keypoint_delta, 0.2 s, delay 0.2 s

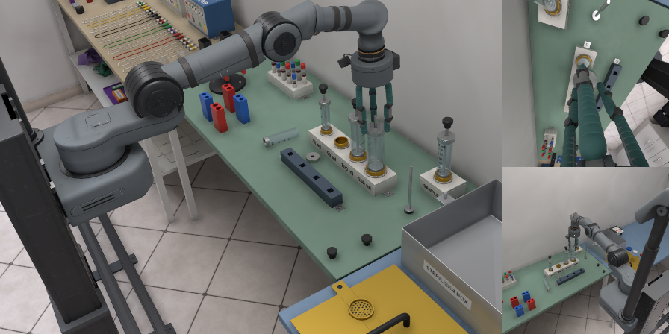R 209 869 1266, 4 100 1, -8 1 -100, 50. Base. Camera 1069, -8 60 79, 99 13 0

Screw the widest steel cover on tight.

R504520503548499462456502538 B500500500
